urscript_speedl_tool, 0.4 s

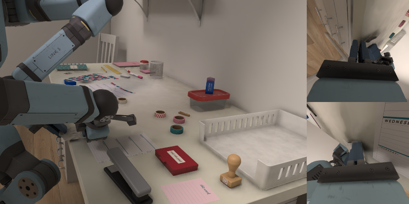R -170 325 665, -34 71 62, 34 70 -62, 0. L -258 328 675, 64 74 21, 70 -67 24, 7. Camera 341, 2 32 95, 100 -6 0

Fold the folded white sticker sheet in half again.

speedl(in_tool([-0.002, 0.002, 0.002, 0.00, 0.00, 0.00]), a=5) # right
rq_move(254) # right
speedl(in_tool([0.000, 0.007, -0.003, 0.17, -0.02, -0.02]), a=5) # left
rq_move(245) # left
